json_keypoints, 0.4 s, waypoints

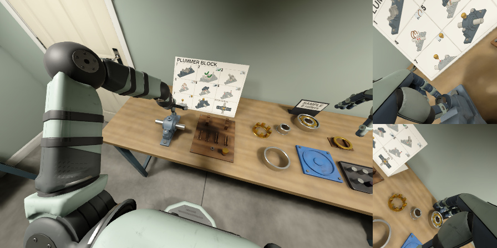R 448 -357 343, 0 0 -100, 100 0 0, 81, tips 13 -10 103, 18 89 104, 3 90 105, -11 90 102. L 581 206 87, -1 -1 -100, -98 -21 1, 3, tips 13 -29 103, 13 -52 104, 5 -36 59, -8 -34 52. Base. Head 14 52. Camera 127 16 597, 60 15 -79, 25 -97 0
{"right": {"points": [448.2, -357.3, 463.1, 397.7, -357.1, 343.1, 498.3, -357.1, 343.0], "thumb": [12.5, -10.4, 103.3], "index": [17.8, 89.0, 104.3], "middle": [3.3, 89.6, 105.3], "ring": [-10.6, 89.9, 102.2]}, "left": {"points": [582.8, 207.5, 207.0, 570.3, 203.6, 87.2, 592.6, 208.6, 86.9], "thumb": [13.3, -28.6, 103.4], "index": [13.3, -51.7, 104.1], "middle": [5.3, -36.4, 58.8], "ring": [-8.1, -33.9, 52.1]}, "base": [0.0, 0.0, 0.000], "head": [0.248, 0.902]}

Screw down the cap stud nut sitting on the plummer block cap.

{"right": {"points": [447.9, -356.7, 463.4, 397.6, -356.7, 343.4, 498.2, -356.7, 343.4]}, "left": {"points": [582.9, 208.6, 208.2, 574.1, 213.9, 88.2, 589.3, 200.9, 88.2], "thumb": [15.6, -53.6, 91.6], "index": [18.1, -28.7, 93.1], "middle": [5.3, -36.4, 54.3], "ring": [-8.1, -34.0, 49.3]}, "base": [-0.6, -0.6, 0.000]}
